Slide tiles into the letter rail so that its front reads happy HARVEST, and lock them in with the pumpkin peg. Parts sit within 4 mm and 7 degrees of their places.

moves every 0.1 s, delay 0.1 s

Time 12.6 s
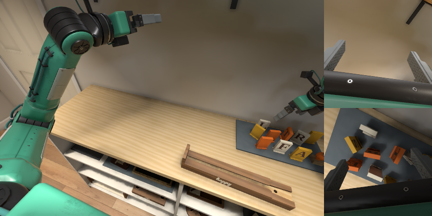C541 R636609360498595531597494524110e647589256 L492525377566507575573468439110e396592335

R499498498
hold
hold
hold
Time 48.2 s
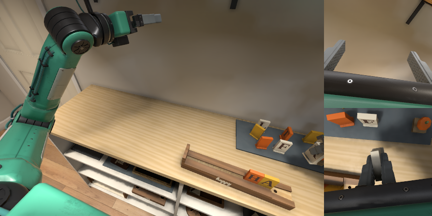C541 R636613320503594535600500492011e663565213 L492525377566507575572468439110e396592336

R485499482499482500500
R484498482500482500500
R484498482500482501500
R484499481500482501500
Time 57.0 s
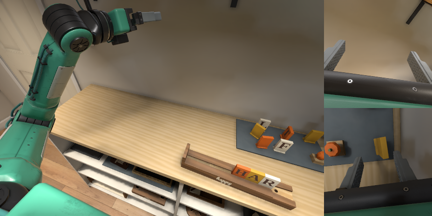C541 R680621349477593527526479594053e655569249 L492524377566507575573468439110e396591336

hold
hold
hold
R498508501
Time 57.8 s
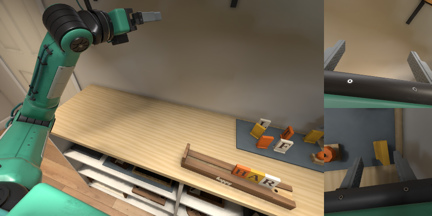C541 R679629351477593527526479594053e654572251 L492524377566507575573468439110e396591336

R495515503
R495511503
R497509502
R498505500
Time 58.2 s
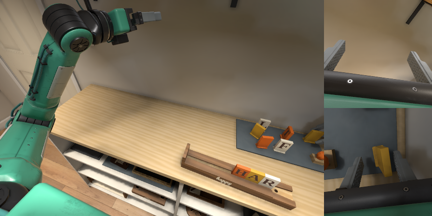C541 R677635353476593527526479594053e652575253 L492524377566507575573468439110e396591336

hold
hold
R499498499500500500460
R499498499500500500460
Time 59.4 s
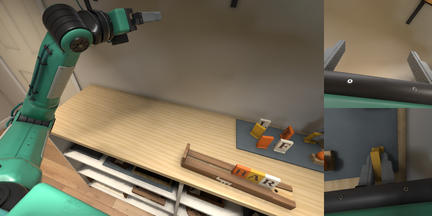C541 R677636353477593527526479594011e652576253 L492524377566507575573468439110e396591336

R499489497
R498478495
R497464491
R494456487
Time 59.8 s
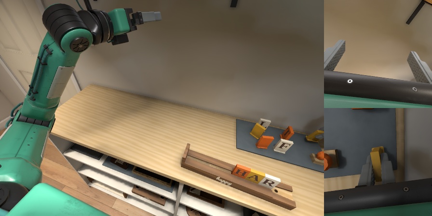C541 R677630352477593527526479594011e653574251 L492524377566507575573468439110e396591336

R485461480500504500500
R477471475499509501500
R479482477499514501500
R483490482499517501500
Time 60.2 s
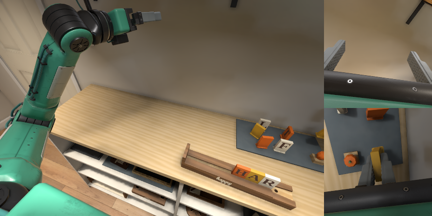C541 R670615344480594529535479591011e659568239 L492524377566507575572468439110e396591336

R486495486499518501500
R487496488499518501500
R488497489499518501500
R489497488499518501500
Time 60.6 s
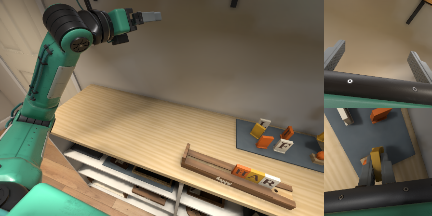C541 R664613338487594532559481579011e661566228 L492524377566507575573468439110e396591336

R489497488499518501500
R489497489499518501500
R489498488499518501500e501496492
R488498488499518501500e501496493
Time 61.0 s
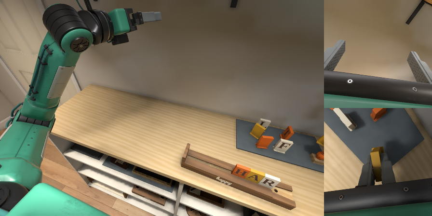C541 R659612333495594533579483559011e662566222 L492524377566507575573468439110e396592336

R488498488500518501500e501497494
R489498488500518501500e501498493
R489498488499518501500
R489499488499518501500
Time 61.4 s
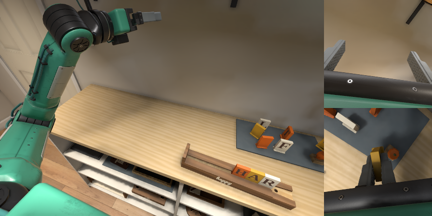C541 R654612328503594533592485535011e663564217 L492524377566507575573468439110e396592336

R489499488500518501500
R488499488500518501500
R488499488500518501500
R488499488500518501500
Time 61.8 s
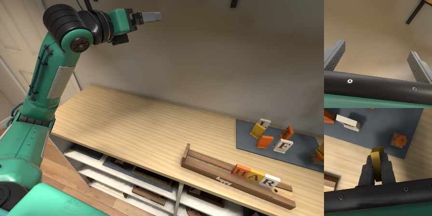C541 R650612323510594531599487508011e663564215 L492524377566507575573468439110e396592336

R489499488499518501500
R489499488500518501500
R488499487500518501500
R489498487500518501500
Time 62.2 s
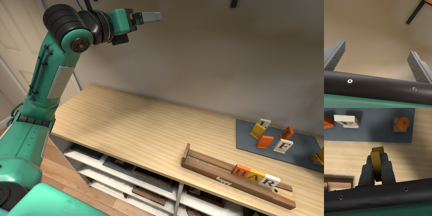C541 R645612318517595527597489481011e663564214 L492524377566507575573468439110e396592336

R488498488500518501500
R488499488500518501500
R488499487501518501500
R488499487501518501500
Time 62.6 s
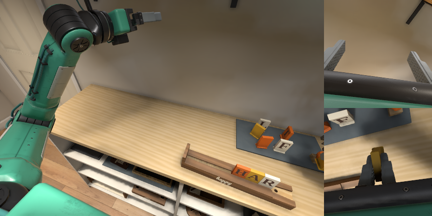C541 R640612313522595522588490454011e663564214 L492524377566507575573468439110e396592336

R489499487501518501500e500496504
R488499488500518501500e500497506
R488499488500518501500
R488500488501518500500
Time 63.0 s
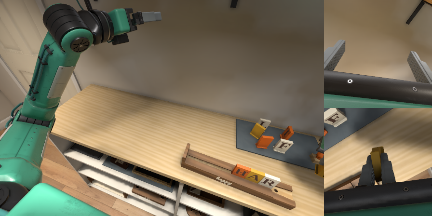C541 R635612308526595517573493432011e663563215 L492524377566507575573468439110e396592336

R488500487501518500500
R488500487501518501500
R488500487501518501500
R488500487500518500500
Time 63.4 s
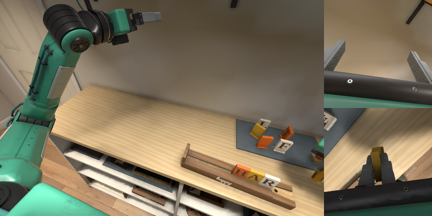C541 R630612303529595511551495414011e663564217 L492524377566507575573468439110e396592336

R487500487500518500500
R487500487501518500500
R488500487501518500500
R488501487501518500500
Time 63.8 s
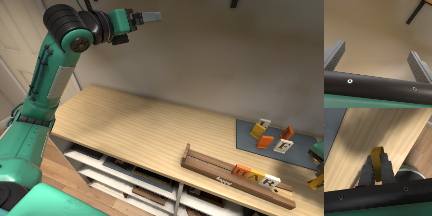C541 R624613297531595504525496403011e663565220 L492524377566507575573468439110e396592336

R488502488501518500500e500498507
R488502488501518500500e499498508
R487501487501518500500e499502507
R487502487501518500500
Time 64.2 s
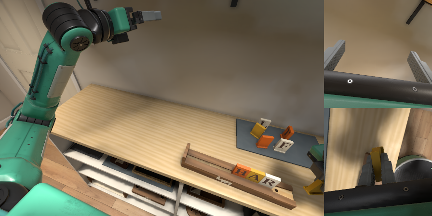C541 R619613292530595497497498400011e662564223 L492523377566507575573468439110e396591336

R486504486501518500500
R485506485501518500500
R482512482501516500500
R481517481501514500500
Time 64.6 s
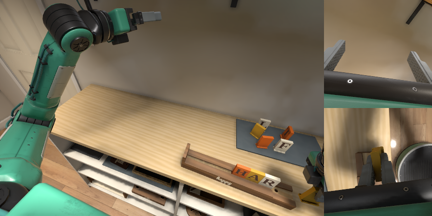C541 R613616286529595490470499405011e662567225 L492524377566507575573468439110e396591336

R487519487501509500500
R494517494500503500500
R498510497
R499503499
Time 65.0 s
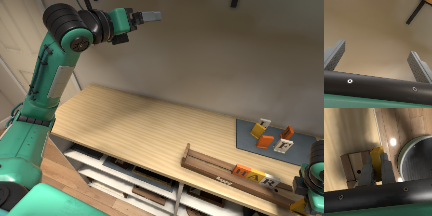C541 R608624282528595488460500408011e661571226 L492524377566507575573468439110e396591336

hold
hold
hold
hold
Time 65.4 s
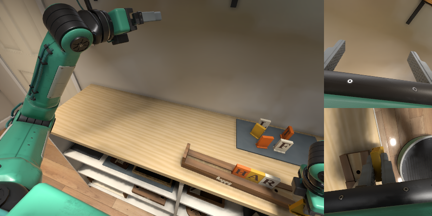C541 R608625282528595488460500408011e661571226 L492524377566507575573468439110e396591336

hold
R501499499
hold
hold
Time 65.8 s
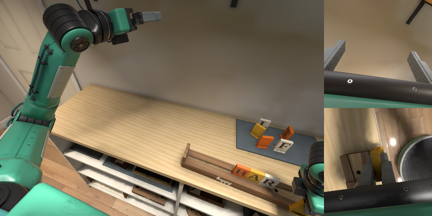C541 R608624282528595488460500408011e661571226 L492524377566507575573468439110e396591336

hold
R503500507
R507501516
R510502521
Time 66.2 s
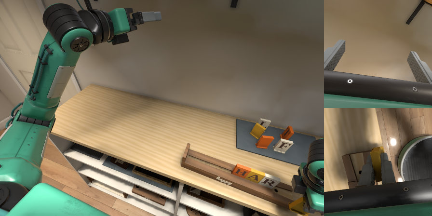C541 R609625284528595488460500408011e661571226 L492524377566507575573468439110e396591337

R510502521501501499500
R508502518
R506503514
R503506510e498500508
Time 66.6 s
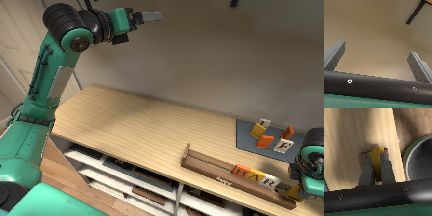C541 R613626293528595488459500409011e660572230 L492524377566507575573468439110e396591336

R501508506
R500509503
R498509501
R495507501
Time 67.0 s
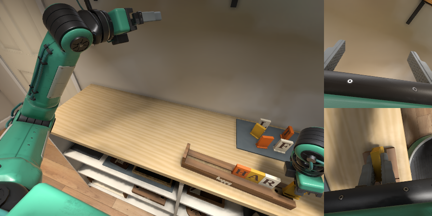C541 R614630296528595488459501409011e660573232 L492524377566507575573468439110e396591336

R492504502
R490502503
R489500503
R488499504
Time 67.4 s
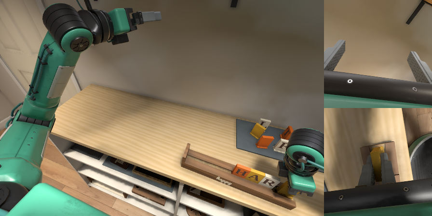C541 R610632297528595488459501409011e659575236 L492524377566507575573468439110e396591336

R487499505
R486499505
R485499505
R485499506
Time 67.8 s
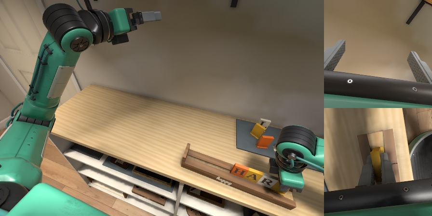C541 R604632300528595488459501409011e657576242 L492524377566507575573468439110e396591336

R485499506
R487499504
R489499503
R491499502
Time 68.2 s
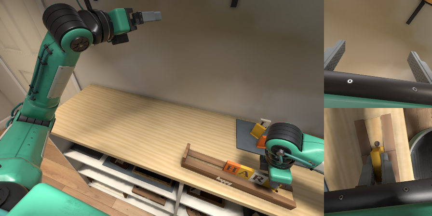C541 R599632302528595488459501409011e654577248 L492524377566507575573468439110e396591336

R494499502
R497499501
hold
hold
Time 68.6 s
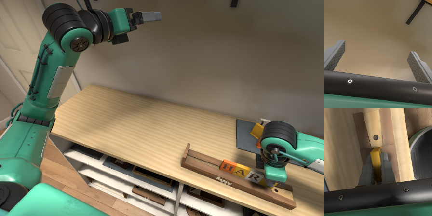C541 R596632303528595488459501409011e653578251 L492524377566507575573468439110e396591336

R500499499500500500516
hold
hold
hold
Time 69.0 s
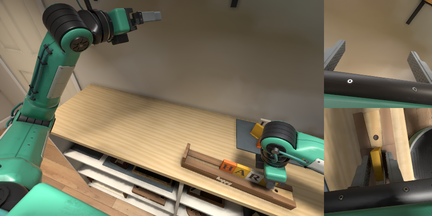C541 R596632303528595488459500409027e653578251 L492524377566507575573468439110e396591336

R500498499e500495502
R499490499e500484505
R498481501e500476507
R497471507e499463511
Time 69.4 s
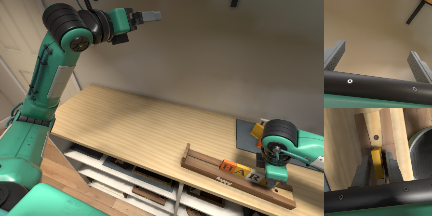C541 R596629304528595488459500409027e653575252 L492524377566507575573468439110e396591336

R500465515500499500500e497456513
R508471528499496500500e494469513
R514482540499493499500e491485517
R519492545500491499500e489493518
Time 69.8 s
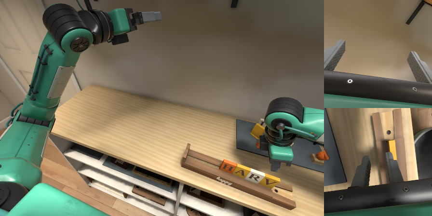C541 R598617313529595488463500407027e652560257 L492524377566507575573468439110e397592336

R520497546500491499500e489495518
R521500545500490498500
R521501545501490498500
R520506542501491499500
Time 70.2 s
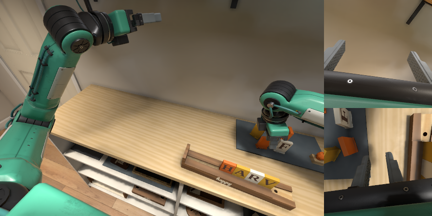C541 R607616334532594492477500403027e647558264 L492525377566507575573468439110e396592336

R519510537501493499500
R516512523501496499500
R510513510
R505508502
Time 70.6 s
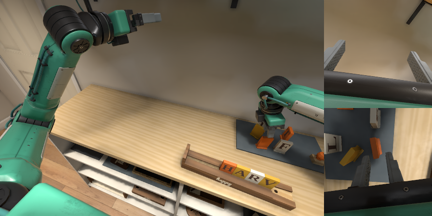C541 R615621347534594495485500401027e643559270 L492525377566507575573468439110e396592335

hold
hold
hold
R502509500500499500500
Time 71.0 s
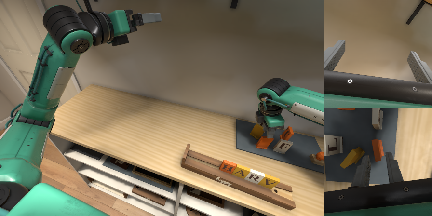C541 R615622348534594495485501401027e643560270 L492524377566507575573468439110e396592336

R503517501499499500500
R505521500
R507521499
R507520498
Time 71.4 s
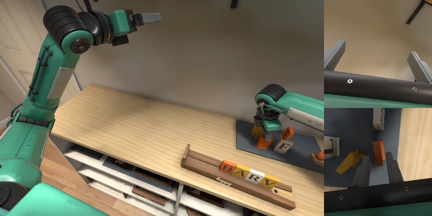C541 R617630348534594495486500401027e643563270 L492525377566507575573468439110e396592335

R506516498
R505512498
R504509498
R502504499
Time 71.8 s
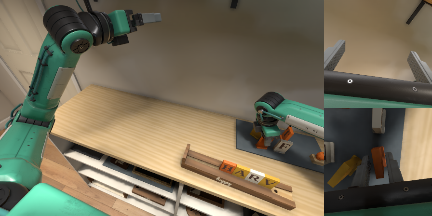C541 R620637348534594495486499401027e643567270 L492525377566507575573468439110e396592336

hold
R500499499
R500499499500500500473
hold
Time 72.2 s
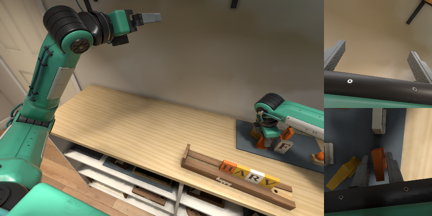C541 R620638348534594495486500401027e643568269 L492525377566507575573468439110e396592336

hold
hold
hold
hold
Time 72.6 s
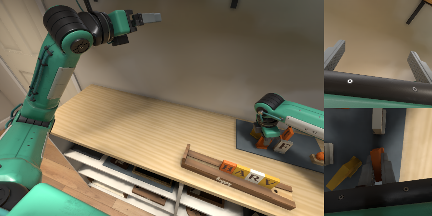C541 R620638348534594495486499401011e643568269 L492525377566507575573468439110e396592336

R500488499
R500476498e501487500
R500462498e502480499
R500453496500499500500
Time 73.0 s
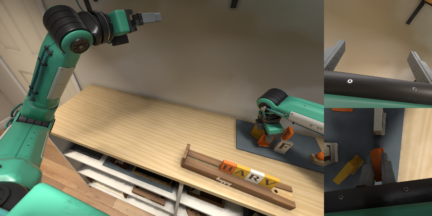C541 R620630348534594495486500401011e644564269 L492524377566507575573468439110e396592336

R498454490500494500500
R497463484500489500500
R498476482500485500500
R498486484500482500500
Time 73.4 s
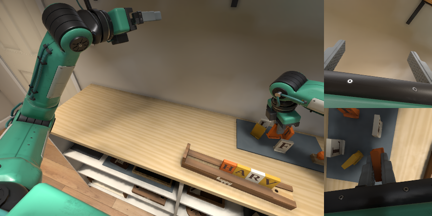C541 R619612343535594500498500400011e647555264 L492524377566507575572468439110e396591336

R498492486500481500500
R498494486500481500500
R498496486499482500500
R497497486500482501500
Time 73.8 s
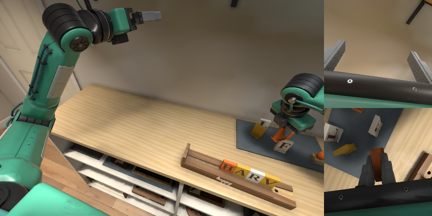C541 R618608337534594510527500404011e652553256 L492524377566507575572468439110e396591336

R497497486500481501500
R497498485500481500500e507497483
R497499485500482500500
R496499485500481500500
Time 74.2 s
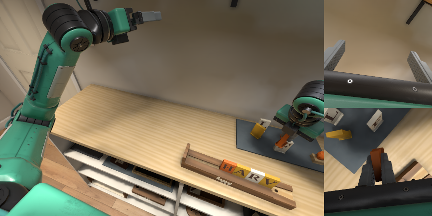C541 R617608331530594519553500415011e656553248 L492524377566507575572468439110e396591336

R496499485500481501500
R497499485500482501500
R497499485500482500500
R496500485500481500500
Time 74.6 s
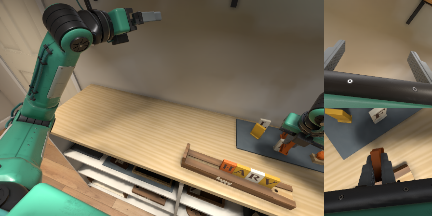C541 R615608325523594526575500434011e659553238 L492524377566507575572468439110e396591336

R495500485500481500500
R496499485500481500500
R496499485500481501500
R496499485500482501500e503499480
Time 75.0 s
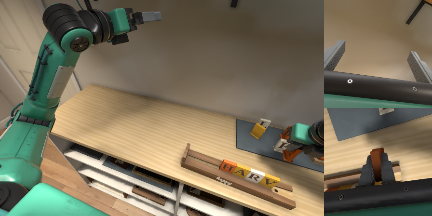C541 R613608319514594532591500459011e661555228 L492524377566507575572468439110e396591336

R496499485500482500500
R496499485500481500500
R495500484500481500500
R495499484500481501500
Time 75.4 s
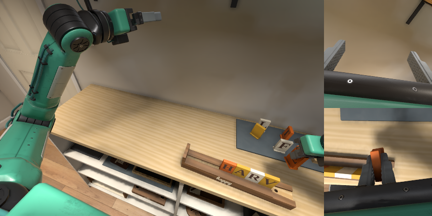C541 R612608313505594535599500487011e663555219 L492524377566507575572468439110e396591336

R496499484500481501500
R496499484500482500500
R496499484500482500500
R495499484500481500500
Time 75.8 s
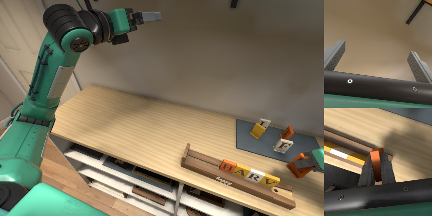C541 R610608306495594535599500515011e663557210 L492524377566507575572468439110e396591336

R495500483500481500500
R496501483499481500500
R496501484499481501500
R495501484500481501500
